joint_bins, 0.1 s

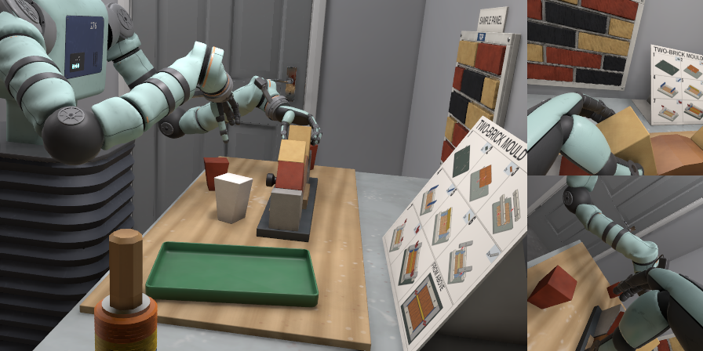R joints 46 43 -34 115 99 -73 -11, 431 -40 1035, 23 25 -94, 0 97 26, 74, tips 12 -5 104, 17 83 105, 3 82 105. L joints 32 13 -8 94 59 -65 62, 581 57 1008, 13 -83 -54, -99 -11 -6, 51, tips 12 -5 105, 18 -69 106, 3 -69 105. Torso joints 304. Base. Camera 649 -1187 1268, -11 95 -27, 99 14 6

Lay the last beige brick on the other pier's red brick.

129 121 122 124 132 126 117 236 128 128 128 128 128 128 128 128 128 128 128 128 128 128 128 128 200 128 128 128 128 127 128 128 127 128 128 128 128 128
